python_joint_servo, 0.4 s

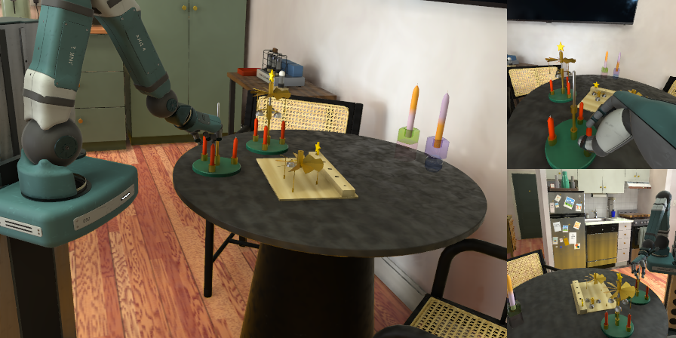R joints -70 7 144 -26 48, 187 451 856, -27 55 -79, 83 55 9, 9, tips 15 29 124, 16 64 126, 7 43 74. Torso joints 478. Base. Camera 781 -767 1296, -32 88 -36, 93 36 5
arm.servo_j([-1.220, 0.124, 2.514, -0.454, 0.836])
arm.gripper.move(0.009)
arm.move_thumb(0.015, 0.029, 0.124)
arm.move_index(0.016, 0.064, 0.126)
arm.move_middle(0.007, 0.043, 0.074)
torso.move(0.478)
base.move(0.000, 0.000, 0.000)

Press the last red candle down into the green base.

arm.servo_j([-1.220, 0.178, 2.515, -0.502, 0.836])
arm.move_index(0.015, 0.064, 0.126)
arm.move_middle(0.006, 0.043, 0.074)
